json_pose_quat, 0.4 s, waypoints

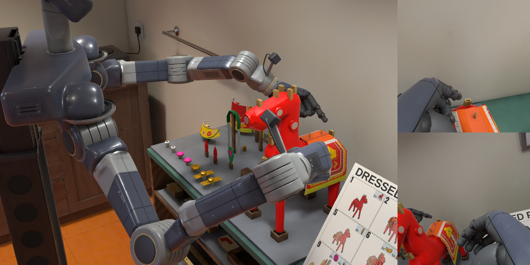R 508 -378 339, 3 86 -51, 99 4 13, 29, tips 15 25 124, 21 69 125, 4 69 125, -12 70 122, -28 72 109. L 664 -101 276, 19 -68 -71, -96 -29 3, 66, tips 14 9 124, 15 -102 125, 6 -43 74, -10 -40 66, -22 -39 59. Base. Camera 134 -1200 832, 18 88 -44, 98 -21 -4
{"right": {"position": [0.508, -0.378, 0.339], "rotation": [0.315, -0.577, -0.649, -0.382], "gripper": 0.029, "thumb": [0.015, 0.025, 0.124], "index": [0.021, 0.069, 0.125], "middle": [0.004, 0.069, 0.125], "ring": [-0.012, 0.070, 0.122], "little": [-0.028, 0.072, 0.109]}, "left": {"position": [0.664, -0.101, 0.276], "rotation": [0.239, 0.745, -0.546, 0.300], "gripper": 0.066, "thumb": [0.014, 0.009, 0.124], "index": [0.015, -0.102, 0.125], "middle": [0.006, -0.043, 0.074], "ring": [-0.010, -0.040, 0.066], "little": [-0.022, -0.039, 0.059]}, "base": [0.000, 0.000, 0.000]}

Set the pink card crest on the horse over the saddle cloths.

{"right": {"index": [0.021, 0.070, 0.125]}, "left": {"position": [0.661, -0.092, 0.285], "rotation": [0.239, 0.745, -0.547, 0.299], "gripper": 0.065, "thumb": [0.015, 0.008, 0.124], "index": [0.015, -0.101, 0.125], "little": [-0.021, -0.039, 0.060]}, "base": [0.000, 0.000, -0.001]}
